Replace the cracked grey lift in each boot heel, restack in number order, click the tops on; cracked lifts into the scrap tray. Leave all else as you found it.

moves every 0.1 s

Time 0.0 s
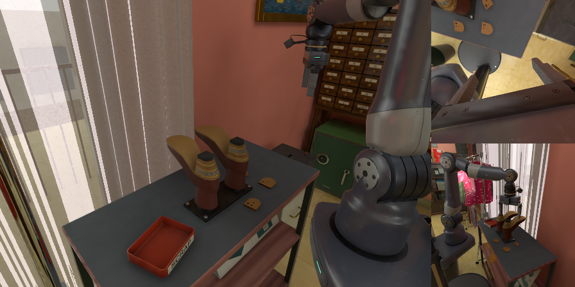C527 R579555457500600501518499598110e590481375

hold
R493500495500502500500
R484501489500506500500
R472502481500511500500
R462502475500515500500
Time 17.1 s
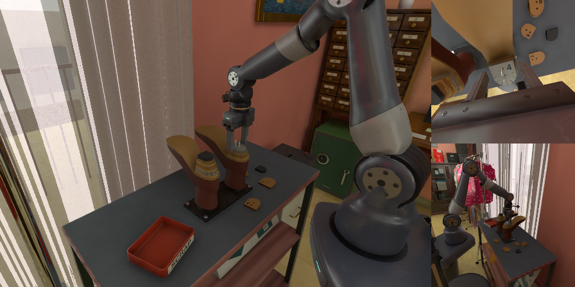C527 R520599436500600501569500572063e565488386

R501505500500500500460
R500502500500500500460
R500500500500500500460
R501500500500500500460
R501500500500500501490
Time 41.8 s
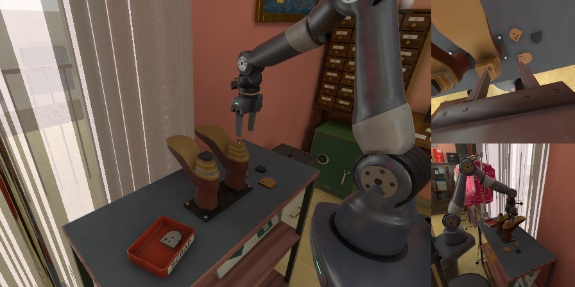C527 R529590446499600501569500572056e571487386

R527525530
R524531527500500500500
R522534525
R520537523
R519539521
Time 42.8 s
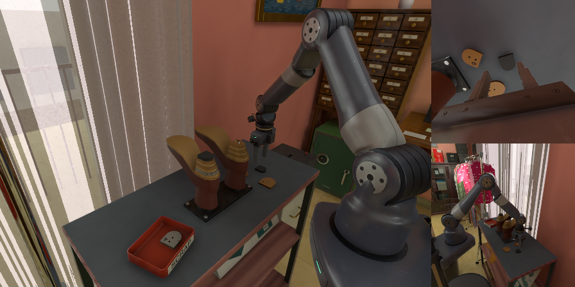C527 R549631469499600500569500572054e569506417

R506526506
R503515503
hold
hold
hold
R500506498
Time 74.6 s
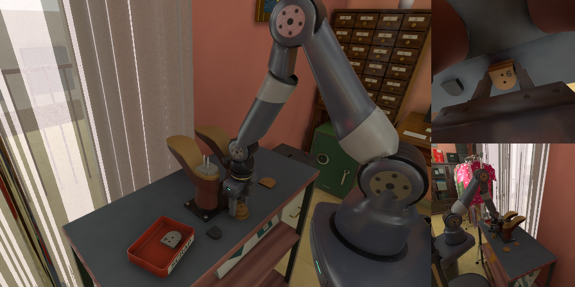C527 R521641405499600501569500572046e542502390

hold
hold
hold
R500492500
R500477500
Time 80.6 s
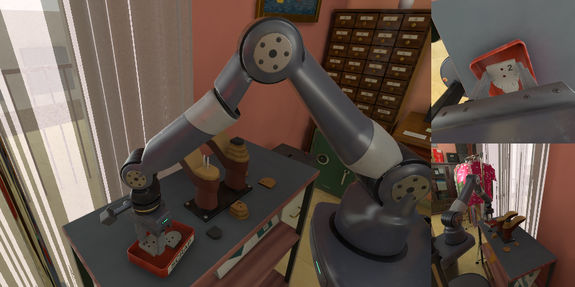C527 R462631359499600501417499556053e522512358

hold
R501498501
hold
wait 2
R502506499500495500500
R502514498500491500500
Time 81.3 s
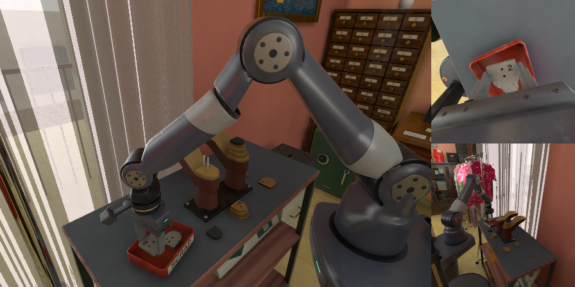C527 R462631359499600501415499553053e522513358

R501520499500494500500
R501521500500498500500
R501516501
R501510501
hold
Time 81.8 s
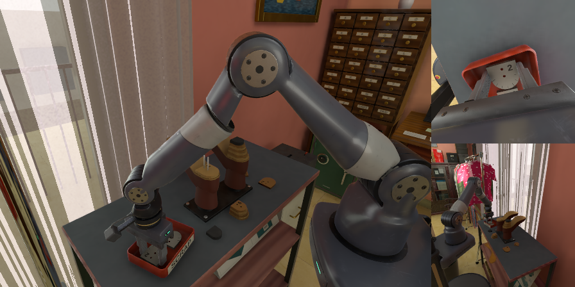C527 R462641359499600501412499548053e517518358

R501501500
hold
hold
R501499500500500500510
hold
hold
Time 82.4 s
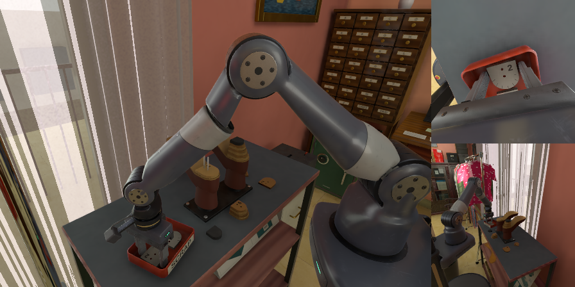C527 R462641359499600501412499548063e517519358

hold
R501498501
R501492501
R501485501
R501478500
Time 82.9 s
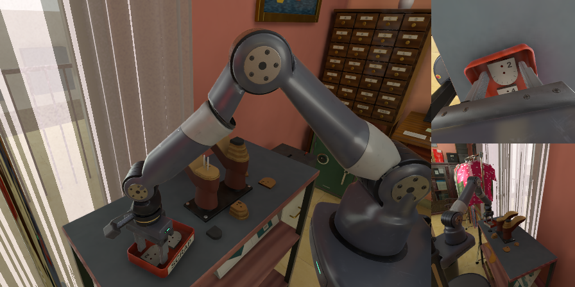C527 R462637359499600501412499548063e518517358

R503473500
R514471501
R527472502500501500500
R539477505500502500500
R548482508500502500507
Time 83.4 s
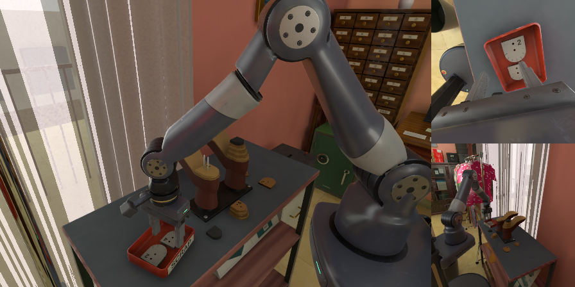C527 R475623360499600501413498550063e530503358

R552487512500502500500
R553490515500503499500
R551492519499503499500
R550493522499502500500
R550495525500502500500
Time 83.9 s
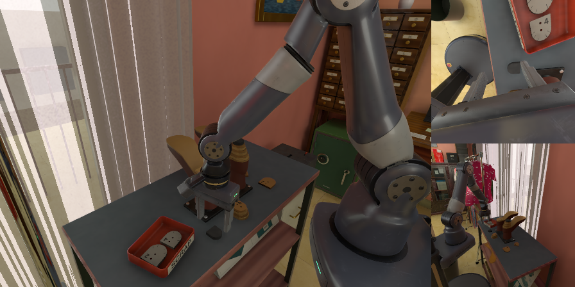C527 R504619369499600500416499554070e548490362

R547496527500503499500
R545497531500503499500
R543498534500502500500
R541500537501502500500
R538501538501503499500
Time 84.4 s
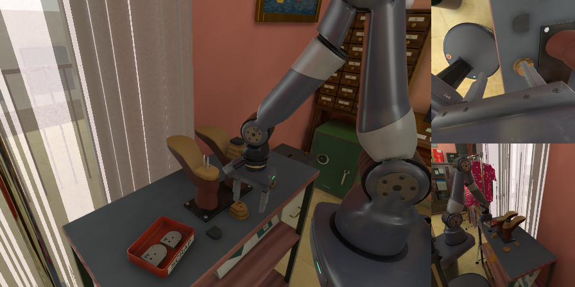C527 R526618385499600500418499557070e562485369

R535502541500503499500
R532503544500502500500
R529504547501502500500
R526506549501503500500
R522508551
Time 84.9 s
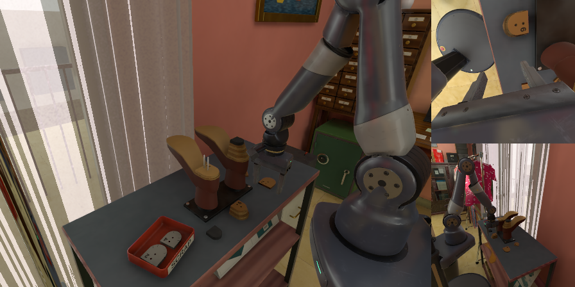C527 R545621411498600500422499562070e569486382

R519510551500502499500
R516513552500503499500
R513516551501503500500
R509522549501502500500
R506527544501502499500
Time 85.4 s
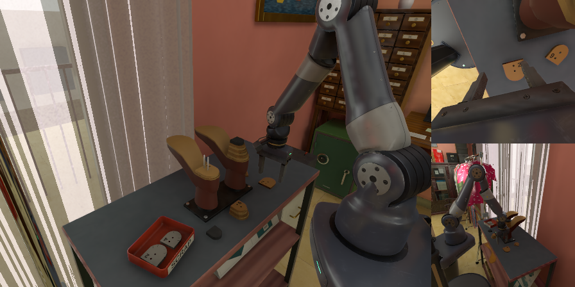C527 R552628436499600500424499565070e570494402

R502526530
R500522516
R500513506
hold
hold
hold
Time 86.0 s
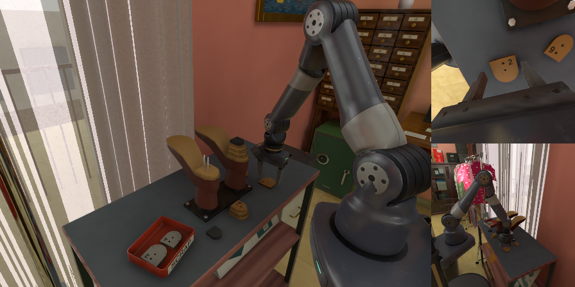C527 R553638444500600501425499566070e568502412

hold
hold
R499500499
hold
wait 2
R499505500
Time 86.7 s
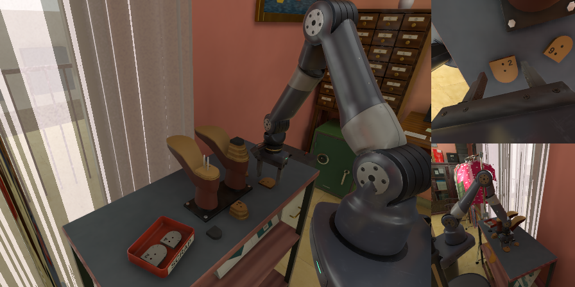C527 R553638444500600501425499566070e567502412

R499511500
R499511500
R500508500500500500460
R500504500500500501460
R500502500500500501460
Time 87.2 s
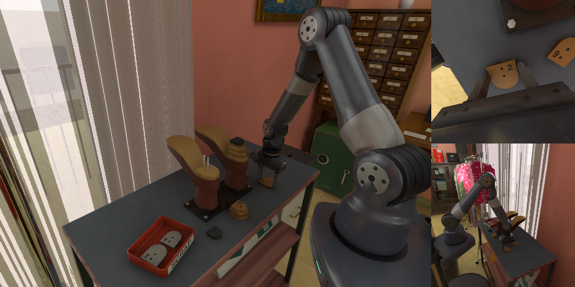C527 R552642444499600501425499566054e566506415

R501501500500500500460
R500501499500500500490
R500501499500500500490
R501501499500500499490
hold
hold
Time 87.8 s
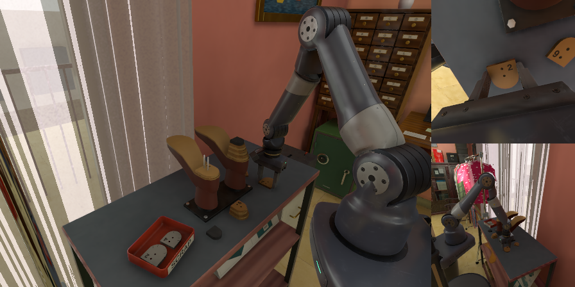C527 R552642444499600501425499566053e566506415

hold
R500496499
R500489498500501500500
R498475491500506500500
R495463483500513500500
R492458476500520500500
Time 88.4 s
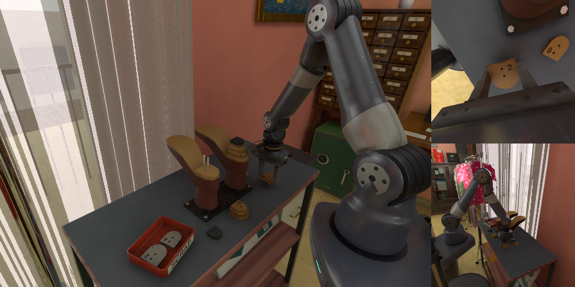C527 R551632441499600501432499573053e568498407

R489459472499525500500
R485459470499528500500
R483460470500528500500
R480462470500528500500
R476463471499528500500
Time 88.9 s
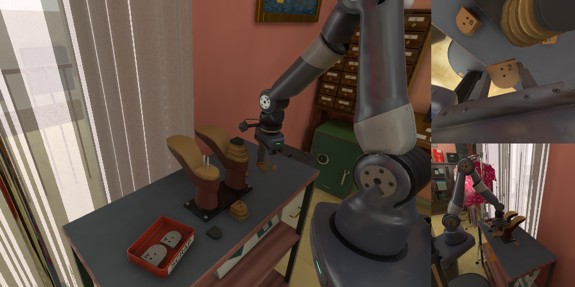C527 R542610425500600502476498597053e573485383

R472465473499527500500
R468467474499527501500
R463469476500528501500
R460473480499528500500
R455477484499528500500
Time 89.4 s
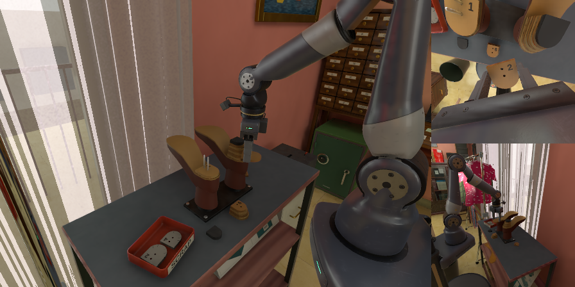C527 R524593411500600501528499596053e576481370

R452483488500527500500
R451490493500526501500
R451495498500524501500
R460502502500517501500
R472507503500509501500
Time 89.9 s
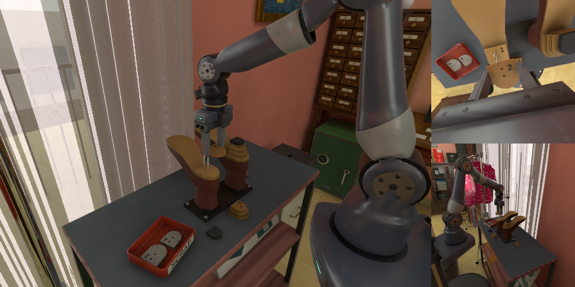C527 R499588408500600501567499575053e562486373

R486507503500504501500
R496506501
hold
hold
hold
hold
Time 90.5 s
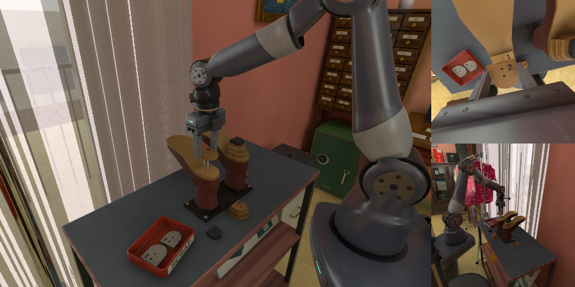C527 R495590409499600501569500572053e558487375

hold
R501500501
hold
hold
R501499500
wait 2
R501501500
R501503500
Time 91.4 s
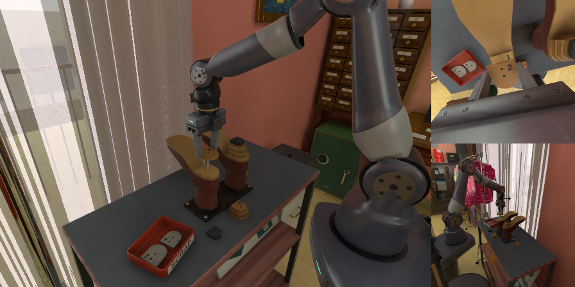C527 R495591409499600501569500572053e558488375

R501504500
R501505500
R501506500
R501506500
R501504500
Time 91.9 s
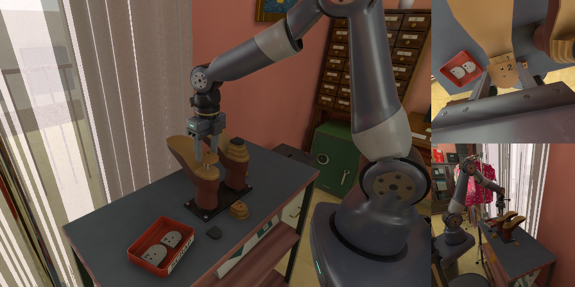C527 R495594409499600501569500572053e557488376

hold
hold
hold
R501506500
R501514500
R501517500
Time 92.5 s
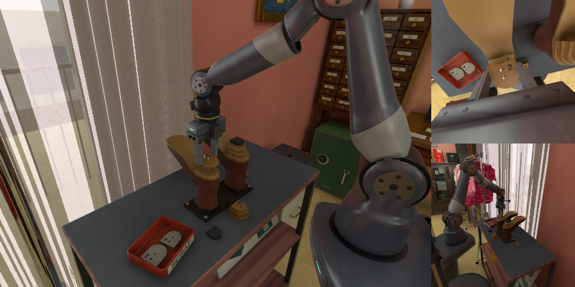C527 R495597409499600501569500572053e556489376

R501516500
R501513500
R501509500
R501504500
hold
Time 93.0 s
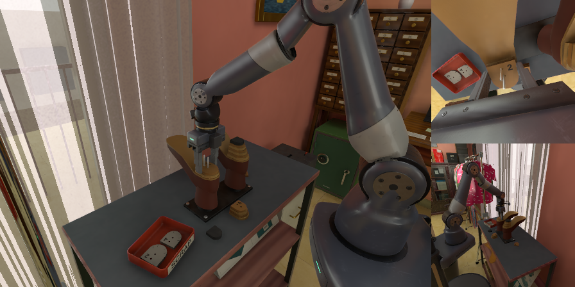C527 R495603409499600501569500572053e553491378

hold
R501500500500500500514
hold
hold
hold
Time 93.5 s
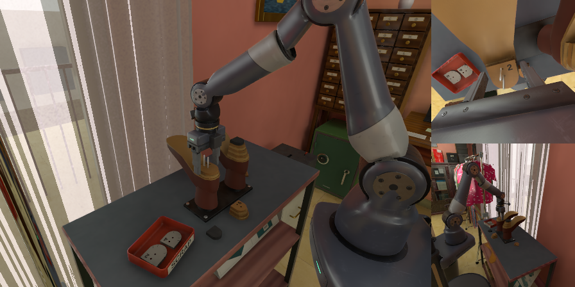C527 R495604409499600501569500572067e552491378

R501494500
R501483500
R500473500
R500469500
R504475496
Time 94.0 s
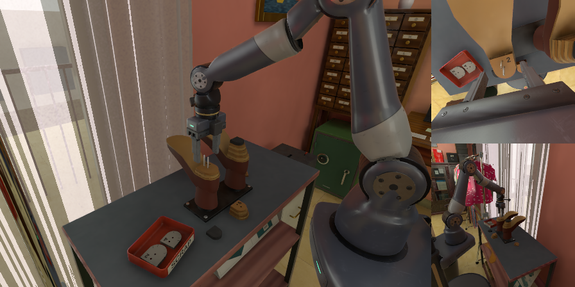C527 R495592409499600501569500572067e557488376

R510490489
R518506483
R527521481
R534531484
R535536492
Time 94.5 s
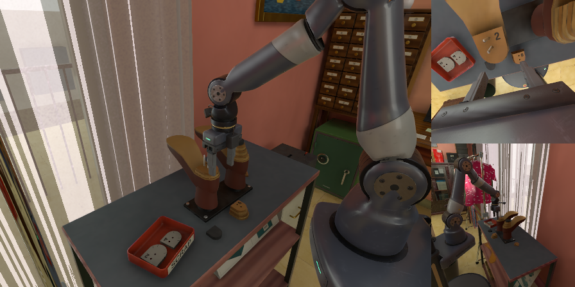C527 R508601401499600501569500572067e563485372

R533539500
R529542505
R523543508
R517545509
R511540507
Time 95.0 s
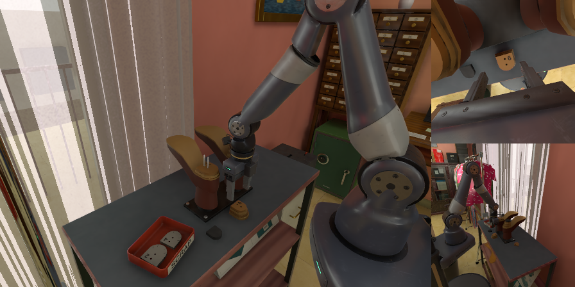C527 R521625404499600501569500572067e555490381

R506531504
R502518501
R501507500
hold
hold
hold
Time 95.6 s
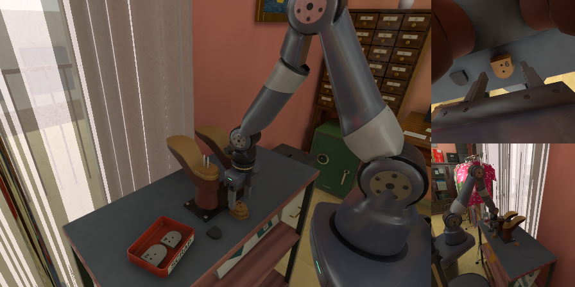C527 R522632404499600501569500572067e549495386

R500506500
R500514500
R500519500
R500519500
R500515500
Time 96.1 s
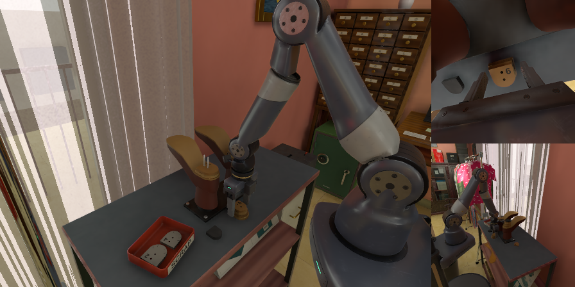C527 R521640404499600501569500572067e544501389

R501511500499500500460
R501506500500500500460
R501502500500500500460
R501500499500500500460
R501500500500500500490
